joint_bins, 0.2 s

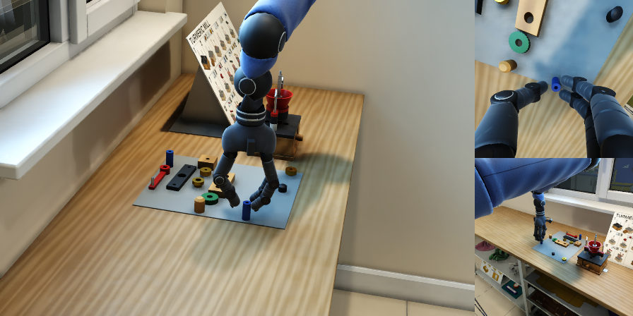R joints 101 6 -117 97 -63 8 -24, 703 119 53, 0 0 -100, -91 -41 0, 21, tips 0 -22 177, 15 21 178, -15 21 178. Torso joints 641. Base. Camera 261 1483 814, 29 -86 -42, -94 -35 6

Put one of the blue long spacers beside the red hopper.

127 128 128 128 128 127 128 36 128 128 128 128 128 128 128 128 128 128 128 128 128
